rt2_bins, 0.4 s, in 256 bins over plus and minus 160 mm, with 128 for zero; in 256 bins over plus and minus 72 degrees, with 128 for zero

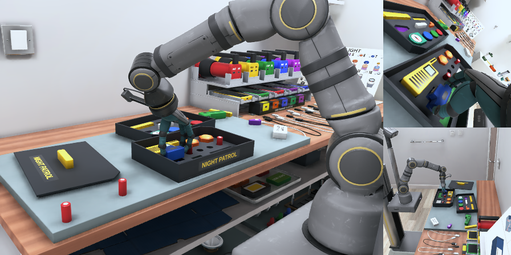R 454 81 67, 2 6 -100, 3 -100 -6, 50, tips 13 7 104, 18 70 105, 4 70 105. Base. Camera -148 597 360, 69 -66 -29, -68 -73 4

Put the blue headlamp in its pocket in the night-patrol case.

0 128 128 121 128 128 128 144 128 128 128 128 128 128 128 128 128 128 128 128
